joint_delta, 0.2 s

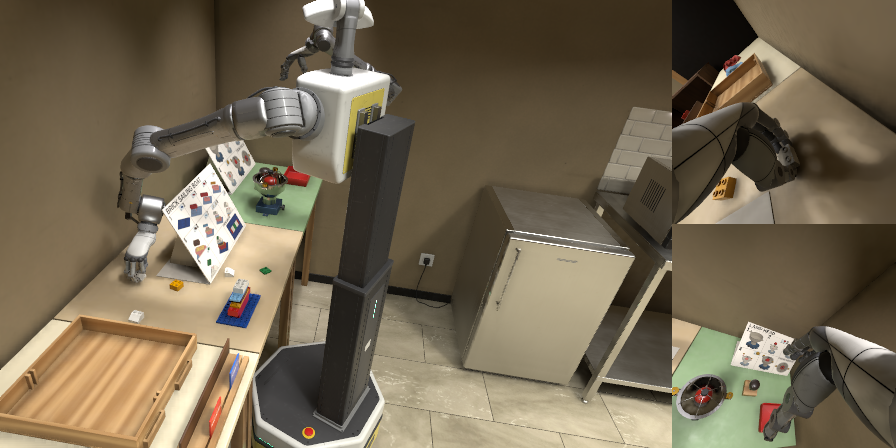R joints 14 79 17 131 76 -93 40, 506 -457 573, 0 0 -100, 100 0 0, 104, tips 9 -10 133, 25 112 135, 7 113 135, -11 113 131. L joints 63 33 -118 50 -94 69 -25, 551 361 17, 0 0 -100, 39 -92 0, 25, tips 15 -29 133, 25 -70 135, 6 -71 135, -11 -44 68. Torso joints 929. Base. Camera -535 1144 951, 38 -79 -48, -87 -48 11

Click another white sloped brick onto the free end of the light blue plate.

L500500500500500500500485t504465486i497519494m499517493r500500498 B500500500
